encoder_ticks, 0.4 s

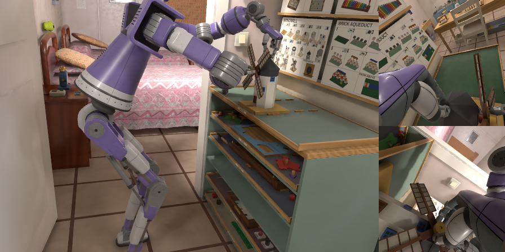R joints 90 55 -94 129 135 44 -157, 530 -63 1001, 100 -3 0, 3 100 10, 21, tips 15 29 125, 24 65 125, 7 65 126, -10 40 66. L joints 108 7 -50 68 63 -83 0, 617 -65 1072, 0 0 -100, -63 78 0, 4, tips 15 -31 124, 16 -57 126, 7 -45 62, -10 -43 56. Torso joints 408. Base. Camera -168 -1327 1235, 29 89 -35, 96 -29 5
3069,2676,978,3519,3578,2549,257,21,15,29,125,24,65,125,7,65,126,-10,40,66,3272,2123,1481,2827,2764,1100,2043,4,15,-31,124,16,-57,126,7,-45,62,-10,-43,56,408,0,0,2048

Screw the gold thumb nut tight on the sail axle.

3023,2670,1005,3502,3490,2558,361,19,15,31,124,24,61,126,7,63,125,-10,40,65,3269,2123,1479,2828,2763,1100,2043,0,16,-43,121,18,-44,122,6,-44,63,-10,-43,56,408,0,0,2048
